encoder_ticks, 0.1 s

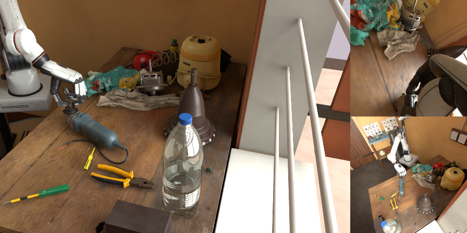R joints 69 8 101 23 64 -118, 374 -488 824, 3 -27 -96, 99 13 -1, 0, tips 24 55 155, 26 77 157, 9 62 105, -14 57 94, -30 56 85. Torso joints 239. Base. Camera 589 -1586 1511, 14 81 -56, 99 -15 3
2829,2136,3192,2308,2774,706,0,24,55,155,26,77,157,9,62,105,-14,57,94,-30,56,85,239,0,0,2048

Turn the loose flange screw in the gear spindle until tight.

2796,2088,3250,2295,2625,930,0,25,60,152,27,73,154,9,61,100,-14,57,90,-29,57,81,238,0,0,2048
